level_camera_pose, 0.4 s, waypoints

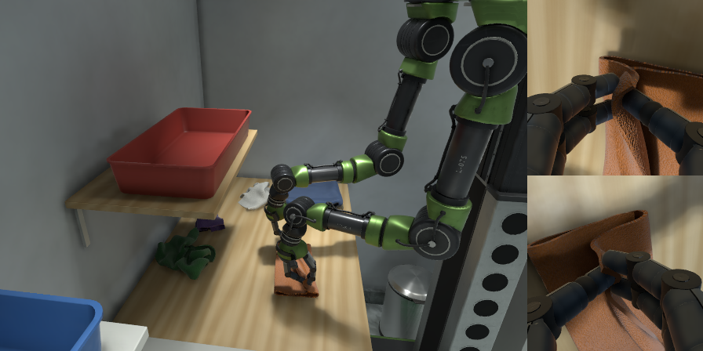R 100 738 1046, 44 89 -7, 87 -45 -20, 0, tips 0 -8 144, 12 -1 145, -12 1 145. L 131 748 843, 42 91 -7, -90 42 8, 0, tips 0 13 144, 12 -5 147, -12 -3 146. Base. Camera 806, 0 43 90, 100 0 0
R525684512544589493587455480000t500500500i500500500m500500500 L533687461542591493410542508000t500500500i500500500m500500500 B500500500

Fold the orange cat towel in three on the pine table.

R518689513548587493585451480000t500529481i500478486m500479487 L526690461547588492413548508000t500470482i500525485m500523486
